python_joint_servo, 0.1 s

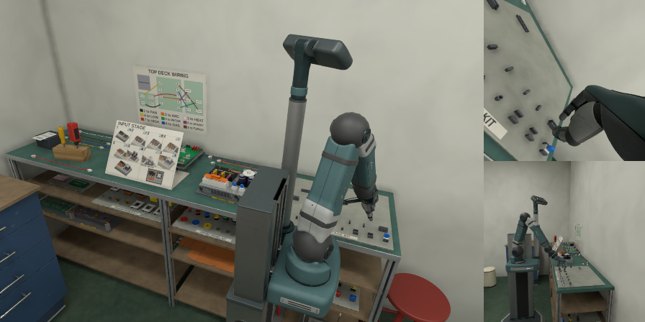R joints -65 9 137 -13 -29, 261 416 115, 35 7 -93, 5 99 9, 6, tips 15 32 124, 16 62 126, 6 43 74. Torso joints 608. Base. Camera 70 -736 867, -28 85 -45, 94 33 4
arm.servo_j([-1.126, 0.162, 2.394, -0.221, -0.500])
arm.gripper.move(0.006)
arm.move_thumb(0.015, 0.032, 0.124)
arm.move_index(0.016, 0.062, 0.126)
arm.move_middle(0.006, 0.043, 0.074)
torso.move(0.608)
base.move(0.000, 0.000, 0.000)

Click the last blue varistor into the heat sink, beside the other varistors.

arm.servo_j([-1.127, 0.161, 2.395, -0.221, -0.500])
arm.move_index(0.015, 0.063, 0.126)
base.move(0.037, 0.000, 0.000)
